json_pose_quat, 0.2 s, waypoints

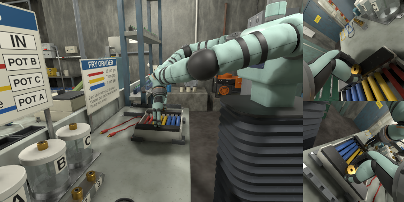R 445 -122 960, 1 -1 -100, 4 100 -1, 26, tips 14 19 105, 18 58 105, 4 57 105. L 478 82 958, 0 0 -100, -1 -100 0, 26, tips 11 -18 104, 18 -57 107, 3 -56 106. Base. Camera 460 731 1229, 6 -96 -26, -100 -5 -4
{"right": {"position": [0.445, -0.122, 0.960], "rotation": [0.003, 0.020, 1.000, -0.006], "gripper": 0.026, "thumb": [0.014, 0.019, 0.105], "index": [0.018, 0.058, 0.105], "middle": [0.004, 0.057, 0.105]}, "left": {"position": [0.478, 0.082, 0.958], "rotation": [0.000, -1.000, 0.005, 0.000], "gripper": 0.026, "thumb": [0.011, -0.018, 0.104], "index": [0.018, -0.057, 0.107], "middle": [0.003, -0.056, 0.106]}, "base": [0.000, 0.000, 0.000]}

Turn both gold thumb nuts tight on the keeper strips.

{"right": {"position": [0.444, -0.122, 0.960], "rotation": [0.000, -0.212, 0.977, -0.001], "gripper": 0.030, "thumb": [0.013, 0.017, 0.105], "index": [0.018, 0.059, 0.105], "middle": [0.004, 0.060, 0.105]}, "left": {"position": [0.479, 0.082, 0.958], "rotation": [0.000, -0.978, -0.210, -0.002], "gripper": 0.030, "thumb": [0.012, -0.015, 0.104], "index": [0.018, -0.060, 0.107], "middle": [0.003, -0.060, 0.106]}}
